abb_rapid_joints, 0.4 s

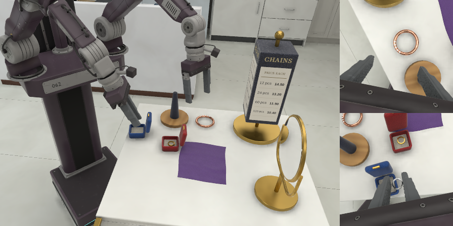R joints -18 36 93 25 33 -53, 523 22 90, 27 32 -91, 78 -62 1, 25. L joints 14 38 83 2 49 -8, 529 297 91, 17 2 -98, 12 -99 0, 96. Torso joints 679. Camera 1182 -359 660, -64 51 -58, 61 79 2
T_ROB_R: MoveAbsJ [-17.5,35.8,92.9,25.2,32.5,-53.4], vmax, fine, tool0;
T_ROB_R: g_MoveTo 25.1;
T_ROB_L: MoveAbsJ [13.9,38.1,83.2,1.8,48.7,-8.2], vmax, fine, tool0;
T_ROB_L: g_MoveTo 96.0;
Set_torso [679.3];

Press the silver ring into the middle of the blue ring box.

T_ROB_R: MoveAbsJ [-21.3,36.2,96.1,24.1,30.9,-52.7], vmax, fine, tool0;
T_ROB_R: g_MoveTo 21.3;
T_ROB_L: MoveAbsJ [11.0,48.4,74.9,0.5,40.9,-1.5], vmax, fine, tool0;
